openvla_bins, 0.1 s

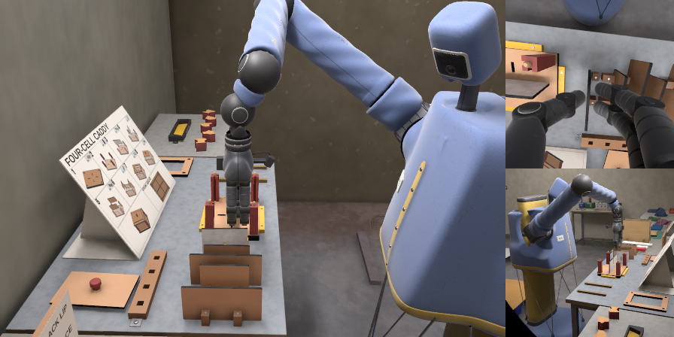R -36 112 1035, -1 91 42, 3 42 -91, 12, tips 0 -18 176, 15 17 178, -15 17 178. Base. Camera 671, 1 -91 -42

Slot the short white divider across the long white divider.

128 133 131 128 128 128 21 128 128 128 128 128 128 128 128 128 128 128 128
